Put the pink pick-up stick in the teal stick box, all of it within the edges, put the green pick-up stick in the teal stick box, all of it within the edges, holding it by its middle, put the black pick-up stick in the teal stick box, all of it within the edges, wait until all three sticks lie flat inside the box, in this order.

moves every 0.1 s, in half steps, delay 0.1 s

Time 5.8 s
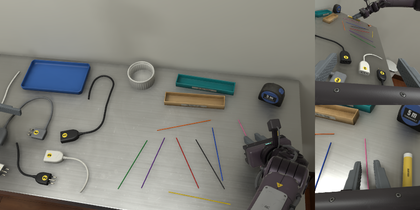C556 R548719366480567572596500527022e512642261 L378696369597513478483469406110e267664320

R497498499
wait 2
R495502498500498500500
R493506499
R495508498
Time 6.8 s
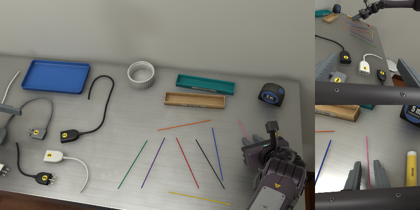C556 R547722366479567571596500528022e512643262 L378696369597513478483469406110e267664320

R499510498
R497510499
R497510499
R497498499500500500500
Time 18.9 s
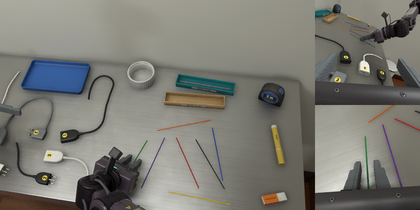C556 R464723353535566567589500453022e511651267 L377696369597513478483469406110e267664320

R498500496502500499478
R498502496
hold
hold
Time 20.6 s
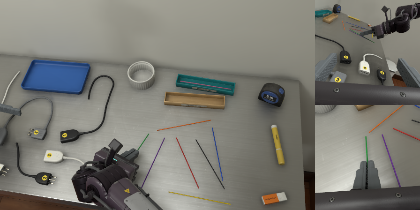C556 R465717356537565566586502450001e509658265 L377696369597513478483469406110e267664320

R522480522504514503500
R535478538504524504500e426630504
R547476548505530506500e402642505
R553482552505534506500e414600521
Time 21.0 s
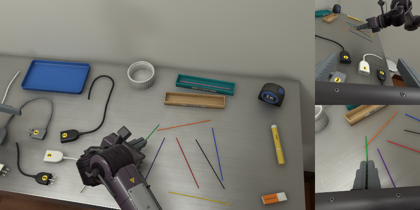C556 R471713362543565563579506439001e499679265 L377696369597513478483469406110e267664320

R553482556507538505500e443552547
R552482559507538505500
R553482561509536504500
R553486561511536504500
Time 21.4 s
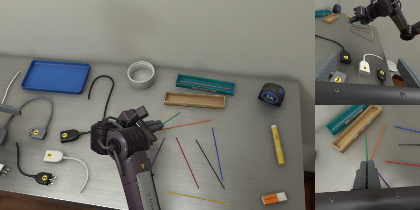C556 R484710374556566551559512420001e485694273 L377696369597513478483469406110e267664320

R553486561511536504500
R553488561511536504500
R553490561513536503500
R553492561512536501500
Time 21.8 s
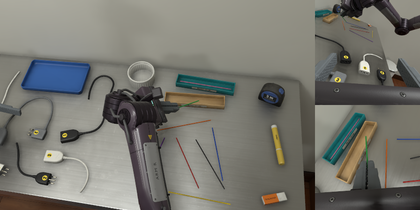C556 R497709389567565537530521407001e485689288 L377696369597513478483469406110e267664320

R555492560512536501500
R555494560513536500500
R552498559513534500500
R552500559511534499500
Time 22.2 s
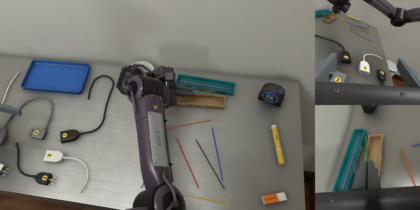C556 R509710402574563522503529404001e485678303 L377696369597513478483469406110e267664320

R551500557511534499500
R544502547512528496500
R534502537509522496500
R525502523507514496500
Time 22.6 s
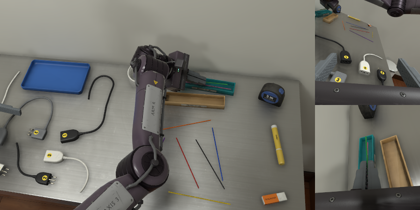C556 R518713414578562507481535408001e477666320 L377696370597513478483469406110e267664320

R514500511505506497500
R508496503
hold
hold
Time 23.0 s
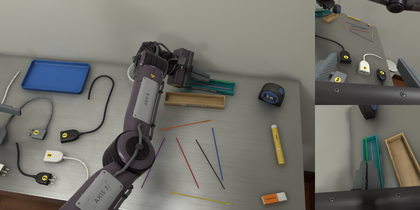C556 R521714417579561505477537410001e470662326 L377696369597513478483469406110e267664320

hold
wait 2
R501496497
hold
hold
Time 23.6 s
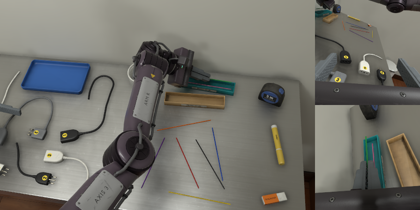C556 R521714417579561505477537410001e470661326 L377696369597513478483469406110e267664320

R500498496
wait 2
R500506496
R502514495
R501520493
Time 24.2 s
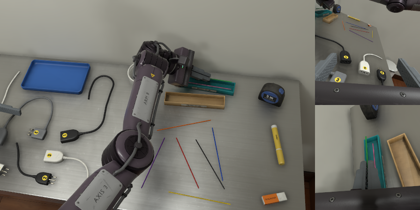C556 R521714417579561505477537410001e469661327 L377696369597513478483469406110e267664320

R501520493
R499518494
R498512496500500500510
R499506494500500500506
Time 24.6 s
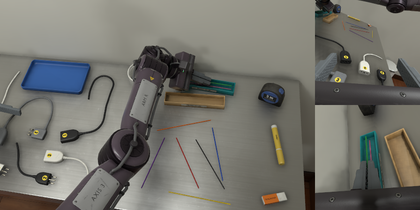C556 R522719417579561505477537410001e467662328 L377696369597513478483469406110e267664320

R499500494
R499500494
hold
hold
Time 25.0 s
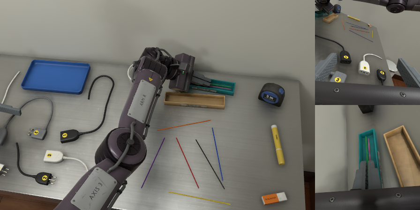C556 R522720417579561505477537410002e465662328 L377696369597513478483469406110e267664320

hold
hold
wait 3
R500498491
hold
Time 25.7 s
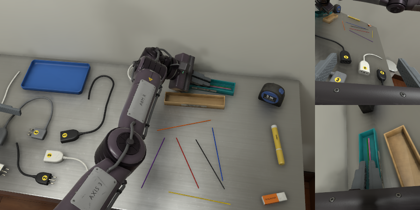C556 R522720417579561505477537410005e465662328 L377696369597513478483469406110e267664320

R498498492
hold
hold
R499490494
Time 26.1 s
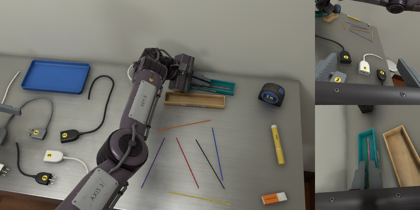C556 R521720417579561505477537410005e466662328 L377696369597513478483469406110e267664320

R499482494
R501470488500494500500
R499460480498486501517
R500464469496476502500
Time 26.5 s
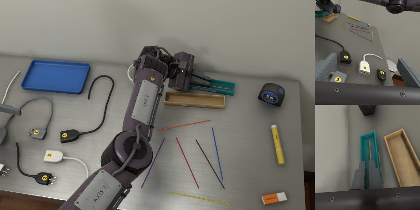C556 R521717416579561506479537410005e471663325 L377696370597513478483469406110e267664320

R500476464495468503500
R503486461494466501500
R500488460494464501500
R498490461491462500500
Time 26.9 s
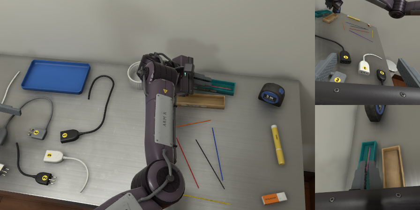C556 R521711409576562522499534406005e487668310 L377696369597513478483469406110e267664320

R499492462491464500500
R499496462493464499500
R499496462496464500500
R498496461493464499500
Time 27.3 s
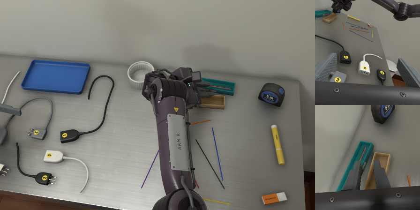C556 R521709401567563539526529408022e497668295 L377696369597513478483469406110e267664320

R499496462493464499500
R497498463495464498500
R496498462494462496500
R496496462494462496500
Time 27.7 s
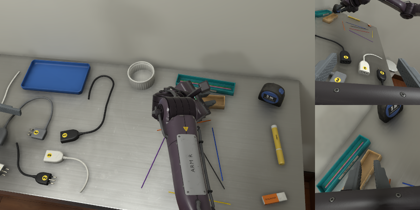C556 R521708394557564551548525416022e506662280 L378696369597513478483469406110e267664320

R496498462495464498500
R496500462496464497500
R497498463496464496500
R497498463496464496500
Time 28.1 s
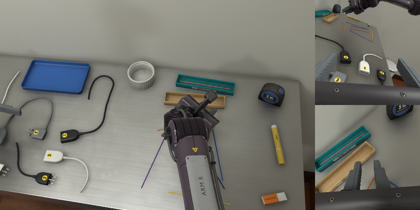C556 R520708385540566564573520435022e511650265 L378696369597513478483469406110e267664320

R495500462496464496500
R496500462497464495500
R496502462497464495500
R496502462497464495500
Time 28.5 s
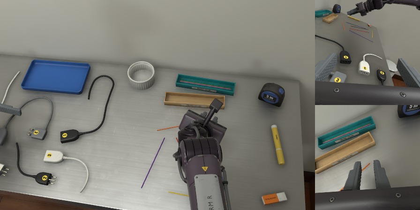C556 R519709377524567571589514457022e512638255 L378696369597513478483469406110e267664320

R495502462497464495500
R494504461499464494500
R495506460499464494500
R495506460499462494500
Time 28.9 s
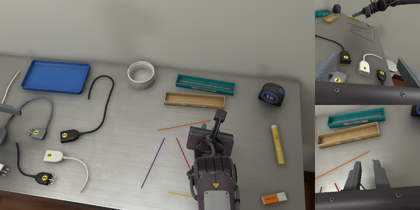C556 R518710368506567574598509483022e510628249 L378696369597513478483469406110e267664320

R496506462500462496500
R496508462500464496500
R495510460501466493500
R495514460501466493500
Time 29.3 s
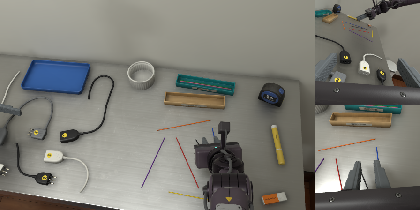C556 R518711361490568573599506509022e509623247 L378696369597513478483469406110e267664320

R495518462500466496500
R496522469500472496500
R497524477500480496500
R498518487501488497500
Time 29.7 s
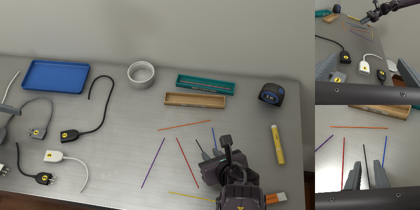C556 R517715353474568568594501534022e509622247 L378696369597513478483469406110e267664320

R496510493
R496504497
R497498499500500500500
hold
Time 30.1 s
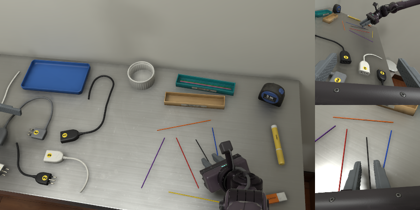C556 R517719350470568567591500541022e509623248 L378696369597513478483469406110e267664320

hold
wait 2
R498498501
R497498504
hold
